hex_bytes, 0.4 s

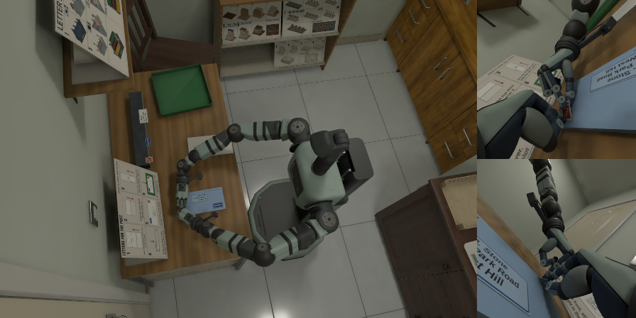R -138 1741 440, -3 70 -72, -1 -72 -70, 0, tips 12 28 105, 14 41 105, 5 37 56, -8 35 50. L -139 1751 413, -29 94 20, 76 35 -54, 0, tips 18 -37 68, 15 -39 104, 5 -37 63, -8 -34 55. Base. Camera 2589, 6 93 37, 100 -7 0

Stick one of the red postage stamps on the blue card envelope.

7F37AA789800800800D8B7FC7A47F67F285D80680080083C8007F083880080080080280380BFFF8008008007FF7EF801800800800800800800800800800
